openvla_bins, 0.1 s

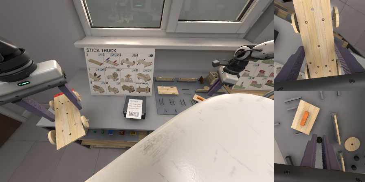R 462 13 578, -2 67 74, 40 -67 62, 13. L -246 70 316, 1 66 75, -84 41 -35, 72. Base. Head -33 49. Camera 499, 0 -66 -75

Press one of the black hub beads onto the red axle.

110 128 123 124 117 129 0 128 128 128 128 128 128 123 128 128 128 128 128
